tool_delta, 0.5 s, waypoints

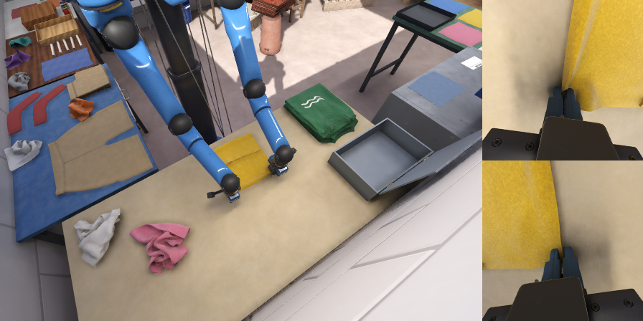R -108 977 402, -10 98 19, 48 21 -85, 8. L 112 976 527, -10 98 18, -48 -21 85, 6. Base. Camera 1792, -5 85 52, 100 6 0

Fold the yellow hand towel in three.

R500499501500500500499 L500501502499500500494 B500500500
